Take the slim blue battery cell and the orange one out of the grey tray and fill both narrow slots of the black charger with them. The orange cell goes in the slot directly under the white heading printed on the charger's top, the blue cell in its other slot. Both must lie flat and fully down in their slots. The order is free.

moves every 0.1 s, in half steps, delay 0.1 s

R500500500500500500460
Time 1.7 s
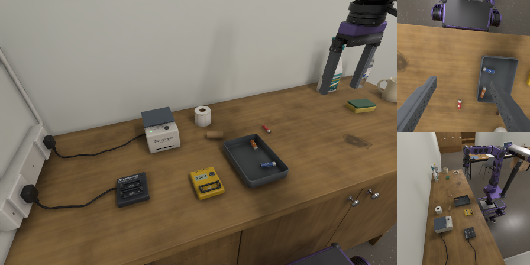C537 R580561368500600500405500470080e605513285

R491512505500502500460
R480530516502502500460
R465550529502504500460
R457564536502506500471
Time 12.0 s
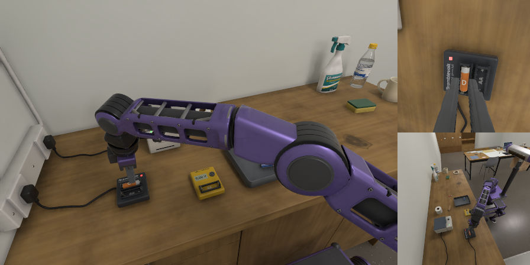C537 R449614356484597520526524406028e541554311

R607488520492506495500
R611496520492506495500
R612498522492506495500
R610500522492506495500
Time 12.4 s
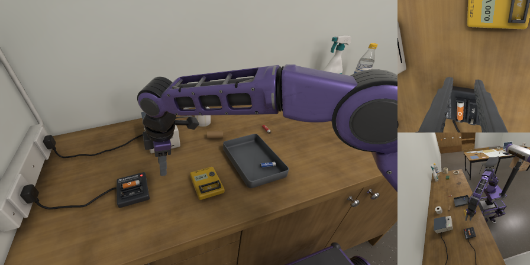C537 R472612360487598516523518404032e559537312

R610500522491506493500
R611500520493506493500
R611500520492508495500
R610498522492508495500
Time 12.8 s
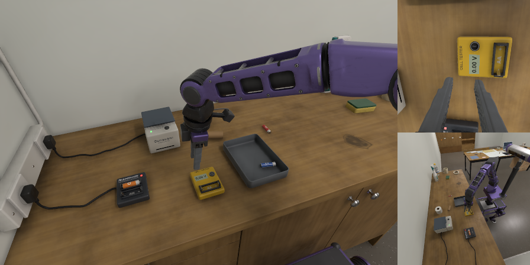C537 R496612365491599511518512403032e573528311

R610500522493506493500
R610500522493506493500
R610500522493506493500
R610502522493506493500
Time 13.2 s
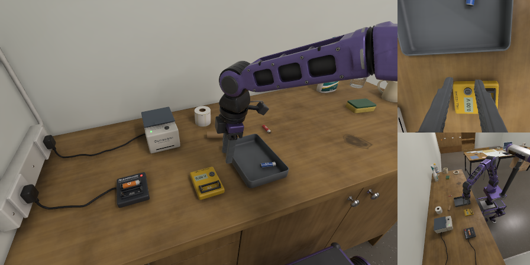C537 R520613369495600506514507401032e584522309

R609506520493506493500
R605518520492506495500
R597528519494506495500
R575528515496506496500
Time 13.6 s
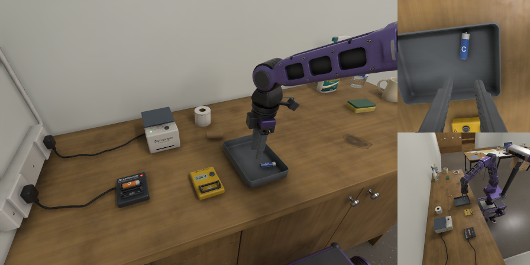C537 R542616374498600501510501401032e592520308

R549524508
R524514504498500498500
R508504503
hold
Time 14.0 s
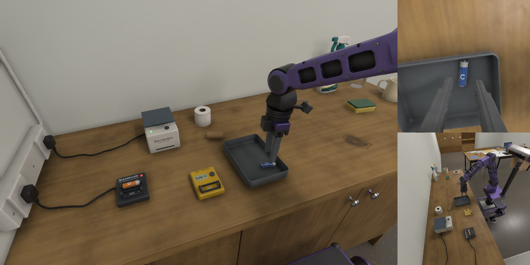C537 R549619375500600500509500400032e593520308

hold
R500514500
R502528500
R502538500
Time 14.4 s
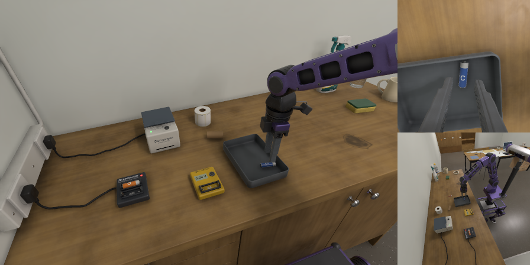C537 R549622375500600500509500400032e593521310

R502540500
R502534500
R500524500
R500512500
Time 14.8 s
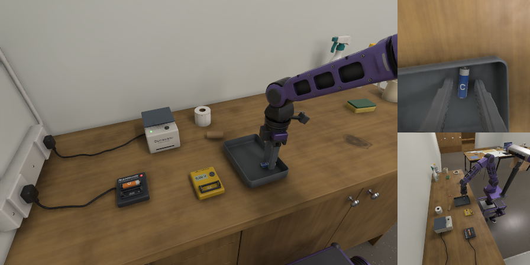C537 R549629375500600500509500400032e592522312

R500504500
hold
R500500500500500500468
hold
hold
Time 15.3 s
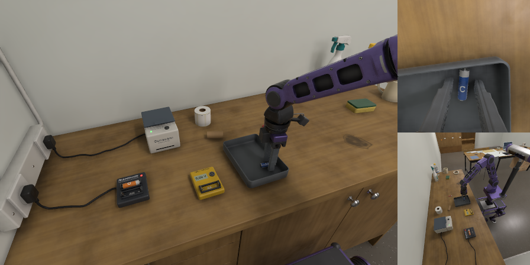C537 R549630375500600500509500400018e592522313

hold
hold
hold
R500466500
R494434499
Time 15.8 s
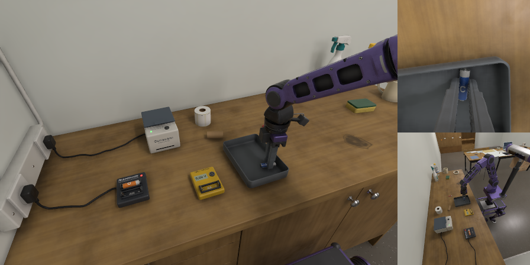C537 R549629375500600500509500400013e592522311

R470420493502498502500
R441428487504496502500
R414452478504496504500
R396480476504494504500
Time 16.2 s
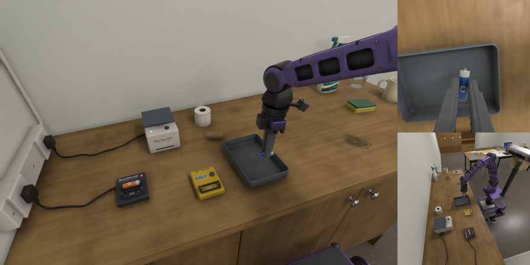C537 R541613373499600502511502401013e591520307

R390498476505494507500
R388502474505494507500
R388500472505496507500e451518506
R388502474507494507500
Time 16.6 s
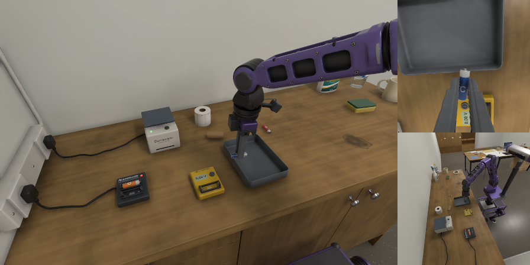C537 R517612368495600505515506401013e582523309

R388500474507494507500
R388500476505494507500
R388500474505494507500
R390500472507494507500
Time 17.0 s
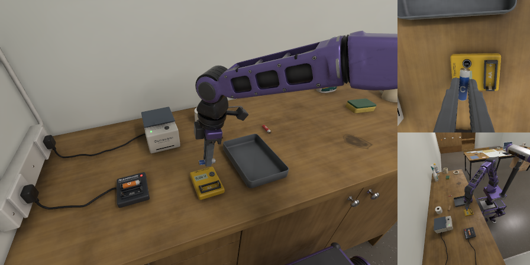C537 R493612362490599509519511402013e570530311

R390500474507494507500
R388500474507494507500
R388500474507494507500
R388500474505496507500
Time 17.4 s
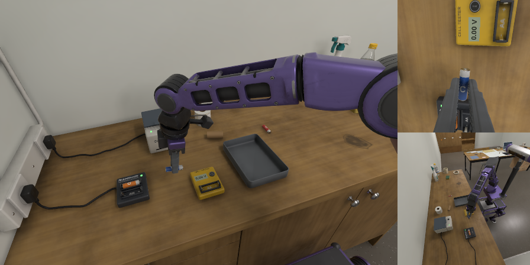C537 R469612356486598514522517404013e555539311

R390502476505496507500
R396502476507494507500
R417500482
R443498489504498504500
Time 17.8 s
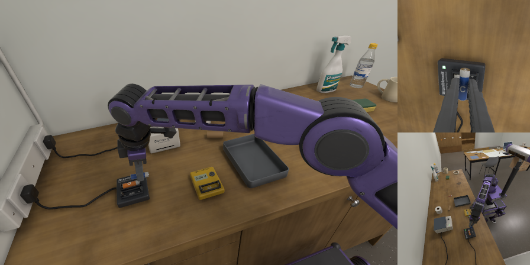C537 R447612351482597517525521406013e539556309

R472500495
hold
hold
R504514496
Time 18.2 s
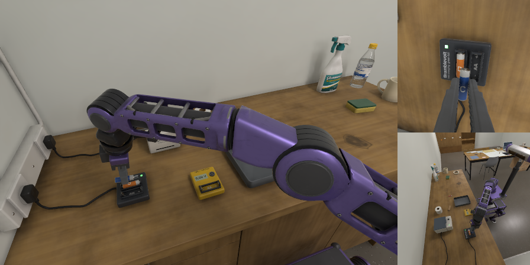C537 R441612350480596518525523406013e536560308

R509528491
R511532491
R511532491
R507528495
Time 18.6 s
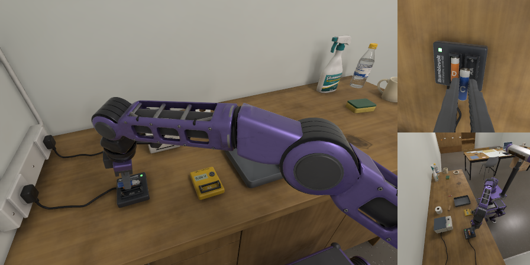C537 R443618348480596518525523406013e539556308

R502520498
R502510500
R504506500502500496500
R502506502505498484500
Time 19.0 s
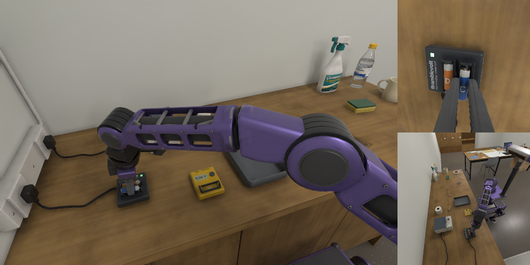C537 R444622348480596518525523406013e539555308

R500512500508498475500
R500510500506500480500
hold
R500500500500500498500
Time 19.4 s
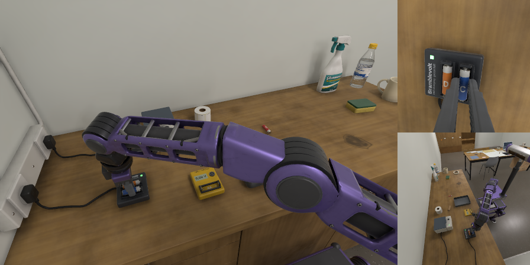C537 R444623348493597522528523407013e532567306

hold
hold
R500500500500500500515
R500500500500500500504
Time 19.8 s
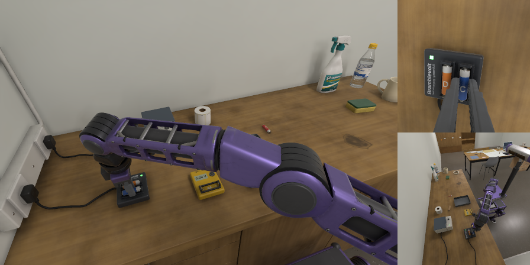C537 R444623348494597522529523407013e531568306

R500498500
R498488500
R498478498
R498484496
